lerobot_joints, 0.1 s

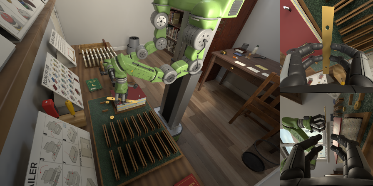R joints 14 -10 59 30 135 -131 125, 479 -47 140, 0 100 0, 0 0 -100, 21, tips 18 -18 146, 18 18 146, -18 19 147, -18 -18 147. L joints -2 -10 72 57 105 165 -14, 505 179 142, 1 0 -100, 51 86 0, 16, tips 18 17 130, 18 -16 130, -18 -16 130, -18 16 131. Torso joints 724. Base. Camera 655 717 695, -33 -67 -66, -91 40 5
{"right_j1.pos": 14.2, "right_j2.pos": -10.5, "right_j3.pos": 58.8, "right_j4.pos": 29.6, "right_j5.pos": 134.7, "right_j6.pos": -130.8, "right_j7.pos": 125.0, "right_grip.pos": 16, "right_thumb_x.pos": 18.3, "right_thumb_y.pos": -18.3, "right_thumb_z.pos": 146.2, "right_index_x.pos": 18.4, "right_index_y.pos": 18.3, "right_index_z.pos": 146.3, "right_middle_x.pos": -18.4, "right_middle_y.pos": 18.5, "right_middle_z.pos": 146.5, "right_ring_x.pos": -18.4, "right_ring_y.pos": -17.9, "right_ring_z.pos": 146.8, "left_j1.pos": -2.5, "left_j2.pos": -10.0, "left_j3.pos": 72.3, "left_j4.pos": 56.6, "left_j5.pos": 104.8, "left_j6.pos": 164.9, "left_j7.pos": -13.5, "left_grip.pos": 13, "left_thumb_x.pos": 18.4, "left_thumb_y.pos": 16.5, "left_thumb_z.pos": 130.4, "left_index_x.pos": 18.4, "left_index_y.pos": -15.6, "left_index_z.pos": 130.5, "left_middle_x.pos": -18.4, "left_middle_y.pos": -15.8, "left_middle_z.pos": 130.2, "left_ring_x.pos": -18.4, "left_ring_y.pos": 16.3, "left_ring_z.pos": 130.9, "t1.pos": 724.4, "forward.pos": 0.0, "left.pos": 0.0, "turn_left.pos": 0.0}

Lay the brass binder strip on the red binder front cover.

{"right_j1.pos": 14.2, "right_j2.pos": -10.5, "right_j3.pos": 58.8, "right_j4.pos": 29.6, "right_j5.pos": 134.6, "right_j6.pos": -130.7, "right_j7.pos": 124.9, "right_grip.pos": 16, "right_thumb_x.pos": 18.3, "right_thumb_y.pos": -18.0, "right_thumb_z.pos": 146.5, "right_index_x.pos": 18.4, "right_index_y.pos": 18.5, "right_index_z.pos": 146.3, "right_middle_x.pos": -18.4, "right_middle_y.pos": 19.1, "right_middle_z.pos": 146.5, "right_ring_x.pos": -18.4, "right_ring_y.pos": -18.0, "right_ring_z.pos": 146.8, "left_j1.pos": -3.3, "left_j2.pos": -20.6, "left_j3.pos": 80.1, "left_j4.pos": 59.2, "left_j5.pos": 104.4, "left_j6.pos": 165.7, "left_j7.pos": 0.7, "left_grip.pos": 1, "left_thumb_x.pos": 18.4, "left_thumb_y.pos": 7.5, "left_thumb_z.pos": 125.3, "left_index_x.pos": 18.4, "left_index_y.pos": 0.3, "left_index_z.pos": 121.4, "left_middle_x.pos": -18.4, "left_middle_y.pos": 0.1, "left_middle_z.pos": 121.3, "left_ring_x.pos": -18.4, "left_ring_y.pos": -0.7, "left_ring_z.pos": 120.8, "t1.pos": 724.5, "forward.pos": 0.0, "left.pos": 0.0, "turn_left.pos": 0.0}
